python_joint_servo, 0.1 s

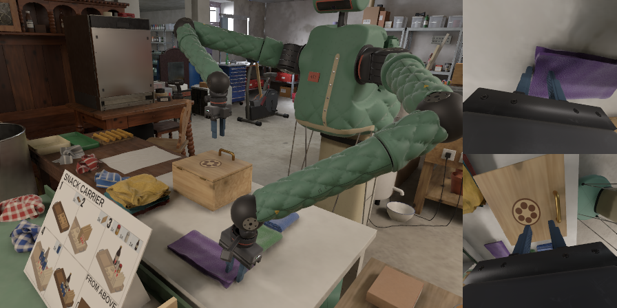R joints 111 46 -124 129 -90 67 -20, 590 -169 253, 0 0 -100, -99 -15 0, 34. L joints 82 41 -113 79 98 -54 43, 875 284 17, 3 -18 -98, 14 -97 19, 30. Torso joints 786. Camera 1325 798 616, -60 -72 -35, -77 63 2
right.servo_j([1.944, 0.807, -2.158, 2.246, -1.565, 1.168, -0.355])
right.gripper.move(0.034)
left.servo_j([1.439, 0.716, -1.964, 1.378, 1.709, -0.940, 0.749])
left.gripper.move(0.030)
torso.move(0.786)

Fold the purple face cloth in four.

left.servo_j([1.436, 0.714, -1.964, 1.373, 1.711, -0.940, 0.747])
left.gripper.move(0.027)
